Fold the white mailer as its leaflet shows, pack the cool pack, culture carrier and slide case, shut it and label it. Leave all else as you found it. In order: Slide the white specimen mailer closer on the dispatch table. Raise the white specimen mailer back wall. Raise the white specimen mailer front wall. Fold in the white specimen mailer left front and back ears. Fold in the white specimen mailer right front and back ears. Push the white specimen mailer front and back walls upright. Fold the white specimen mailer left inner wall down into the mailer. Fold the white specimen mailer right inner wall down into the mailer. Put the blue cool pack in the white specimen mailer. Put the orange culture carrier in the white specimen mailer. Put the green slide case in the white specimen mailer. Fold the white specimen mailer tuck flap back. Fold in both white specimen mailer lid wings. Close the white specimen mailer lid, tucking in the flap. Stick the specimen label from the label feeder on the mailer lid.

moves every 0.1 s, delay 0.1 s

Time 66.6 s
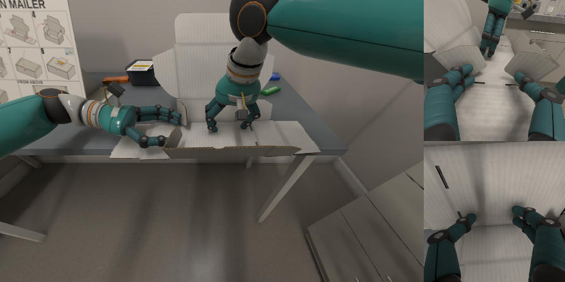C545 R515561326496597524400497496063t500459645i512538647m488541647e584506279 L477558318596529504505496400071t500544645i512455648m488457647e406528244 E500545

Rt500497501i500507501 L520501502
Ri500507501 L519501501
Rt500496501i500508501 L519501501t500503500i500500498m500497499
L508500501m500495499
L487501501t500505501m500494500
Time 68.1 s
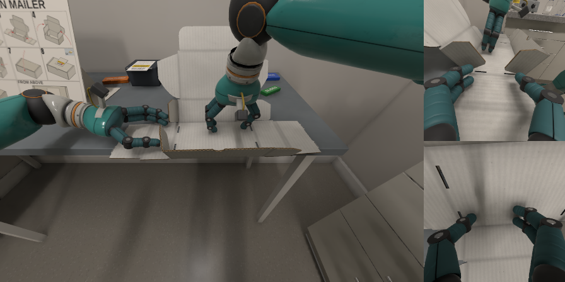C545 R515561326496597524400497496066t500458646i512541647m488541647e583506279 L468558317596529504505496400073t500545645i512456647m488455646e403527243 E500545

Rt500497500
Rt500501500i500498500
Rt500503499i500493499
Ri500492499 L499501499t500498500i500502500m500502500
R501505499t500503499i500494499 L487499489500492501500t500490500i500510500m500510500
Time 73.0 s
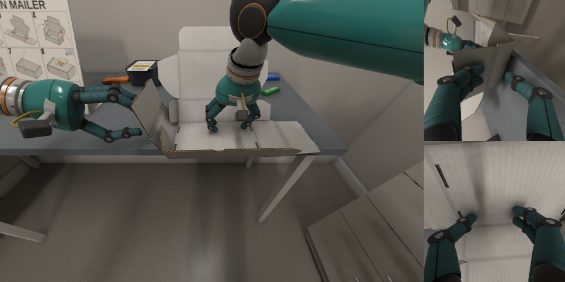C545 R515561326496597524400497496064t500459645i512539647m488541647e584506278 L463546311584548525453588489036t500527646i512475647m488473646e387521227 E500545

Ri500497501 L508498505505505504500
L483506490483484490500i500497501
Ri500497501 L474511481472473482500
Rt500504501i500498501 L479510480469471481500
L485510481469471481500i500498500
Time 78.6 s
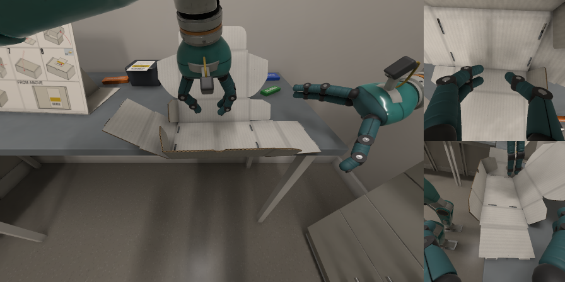C545 R555550310410543505498486599126t500398626i512602629m488602629e615522234 L500547323505596526400506497037t500527646i512473647m488473646e428501282 E500545

R498517501490513512500 L500527500
R499507500496505504500 L500516500
L500510500
L500510500
L500511500
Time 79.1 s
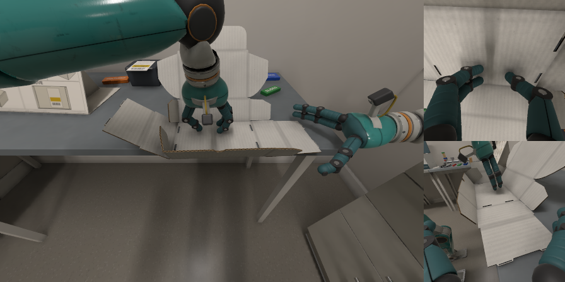C545 R555557311406528518520503598126t500398626i512602629m488602629e609529227 L500560323505596526400507497037t500527645i512473647m488473646e428506279 E500545

L500515500
hold
L499515499t500498500i500502500m500501500
Lt500494499i500504499m500504499
Lt500490498i500507499m500507499
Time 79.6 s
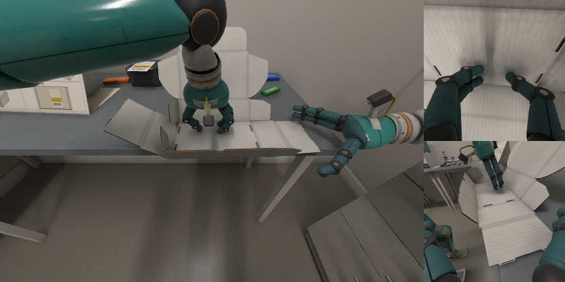C545 R555557311406529518519503598126t500398626i512602629m488602629e609529228 L500561324505596527400506497038t500529645i512474646m488473646e429507279 E500545

Lt500485497i500511498m500509498
Lt500485497i500512498m500508498
R501498503 Lt500491498i500509499m500504499
R500497503 Lt500500501i500504501m500500501
Lt500505502i500501502m500496501
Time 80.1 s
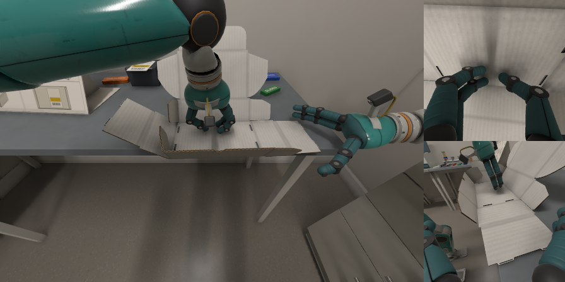C545 R555557311406529518519503598126t500398626i512602629m488602629e609529228 L501561324507596527400508497017t500515641i512478643m488483644e429507279 E500545

Lt500507503i500499503m500495502
L494512499499500503500t500509503m500495501
R500500501 Li500498503m500496501
R497501501 Lt500510504i500497503
R486506501 Lm500498501
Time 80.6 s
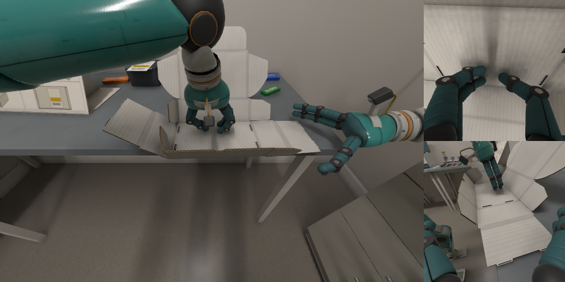C545 R554557311406529518519503598126t500398626i512602629m488602629e609528228 L501561324508596527400509498021t500516642i512478644m488477646e428507279 E500545

R477509505500499500500 Lt500510504
R481506518500498500500 Li500497503m500498500
R490501530500497500500
R493500530500495500500
R493501522500493500500 Lt500510503
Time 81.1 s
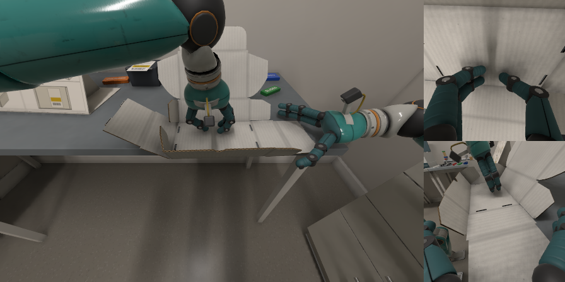C545 R547559318405528515516503599126t500398626i512602629m488602629e604529237 L501561324507596527400508498023t500516642i512478644m488475646e429507279 E500545

R491500511500490500500
R489499503500489499500
R491499496500491499500 Lt500510503
R495498491500494500500
R498499493500497500500
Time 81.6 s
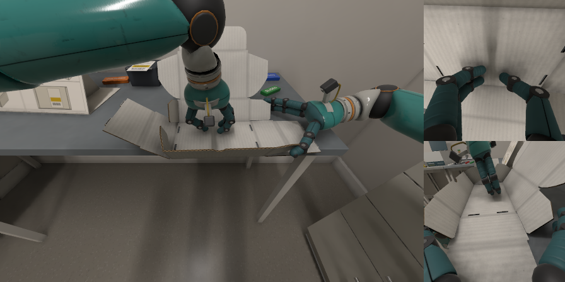C545 R542559322404528499499503600126t500398625i512602629m488602629e599525251 L501561324507596527400508498024t500517642i512478644m488474646e429507279 E500545

R499500498 Li500496502
hold
hold
Rt500509509i500500501m500494506
Rt500516514m500484512
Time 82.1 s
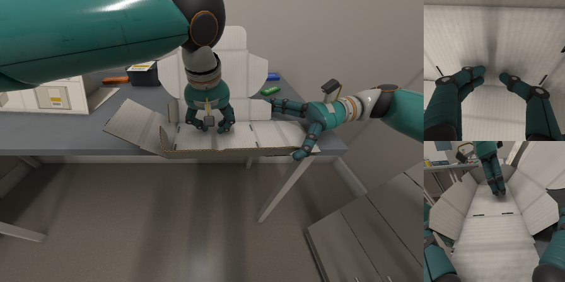C545 R542558320404528497497503600126t500398626i512603628m488602629e599525250 L501561324507596527400508498024t500517642i512477644m488474646e429507279 E500545

Rt500525518i500492507m500479514
Rt500515510i500484513m500479512
R498501501499499500500t500516509m500477511
Rt500510505m500477510
Rm500476508
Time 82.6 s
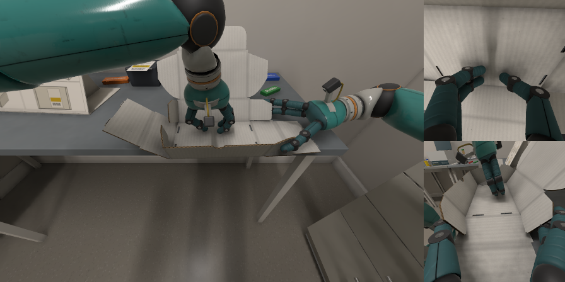C545 R542558321404528497497502600126t500421644i512596634m488576645e599525251 L501561324507596527400508498024t500517642i512477644m488474646e428507279 E500545

Rm500482504
Ri500496502m500485502
hold
hold
hold
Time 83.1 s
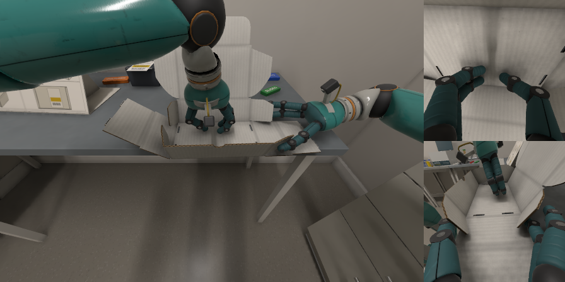C545 R542558320404528495496503600126t500425646i512588640m488558650e599525251 L501561324507596527400508498024t500517642i512477644m488474646e429507279 E500545

hold
Rt500502500i500493504m500498498
Rt500497497i500488505m500497498
Rt500497498i500482508
Ri500484506
